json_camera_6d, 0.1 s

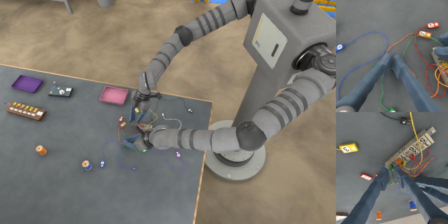R -168 46 1144, -33 72 61, 61 66 -44, 11. L -192 140 1102, -69 16 71, 52 -57 63, 2. Camera 1016, -2 -55 -84
{"right": {"position": [-0.168, 0.046, 1.144], "rotation": [0.722, -0.229, 0.653, 0.609, 0.659, -0.442], "gripper": 0.011}, "left": {"position": [-0.192, 0.140, 1.102], "rotation": [-0.505, -0.806, -0.308, 0.523, -0.570, 0.634], "gripper": 0.002}}

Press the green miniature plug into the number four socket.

{"right": {"position": [-0.169, 0.047, 1.147], "rotation": [0.722, -0.229, 0.653, 0.609, 0.659, -0.442], "gripper": 0.012}, "left": {"position": [-0.192, 0.140, 1.103], "rotation": [-0.505, -0.806, -0.308, 0.523, -0.570, 0.633], "gripper": 0.006}}
